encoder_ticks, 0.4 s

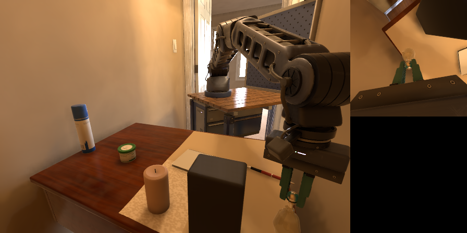R joints -61 71 13 41 -13 70 45, 562 833 102, 0 0 -100, 42 -91 0, 17. Camera 855 1004 361, -30 -90 -31, -94 33 -5
1355,2851,2195,2513,1898,2840,2561,17

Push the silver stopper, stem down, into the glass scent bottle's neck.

1354,2862,2193,2512,1898,2829,2561,0
